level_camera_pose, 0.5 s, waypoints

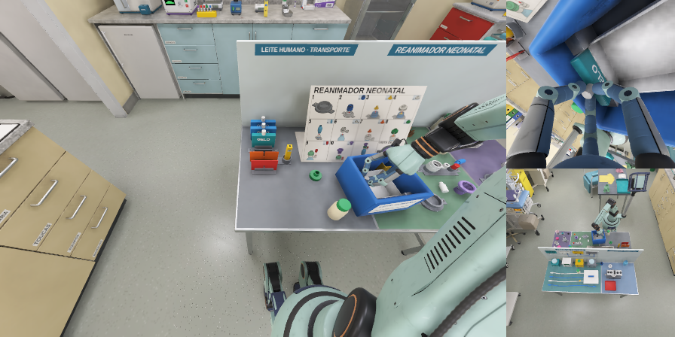R 389 487 301, -48 88 -6, 55 24 -80, 13, tips 0 -17 146, 10 6 145, -13 7 146. Base. Head -3 55. Camera 593, 0 82 58, 100 0 0
R597622325452588494555524420013t500500500i500500500m500500500 B500500500 E500500

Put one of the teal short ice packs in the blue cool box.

R599619325452588494554525420016t500499500i501500500m499500500
